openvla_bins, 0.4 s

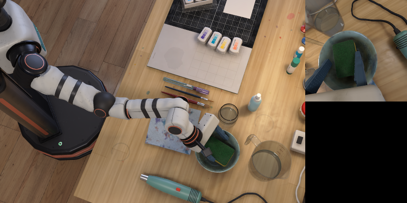R 199 186 1294, 60 59 54, -56 79 -24, 76. Camera 1351, -8 -33 -94

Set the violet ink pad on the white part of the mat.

123 112 93 131 128 128 203
